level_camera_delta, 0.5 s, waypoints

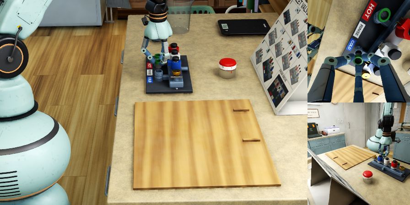R 5 747 1590, 0 100 1, 100 0 2, 20, tips 0 -19 146, 15 8 146, -16 9 146. Base. Camera 1697, -1 50 87, 100 2 0

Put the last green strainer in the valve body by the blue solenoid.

R500522501500500500485t500510496i487493493m513493493 B500500500
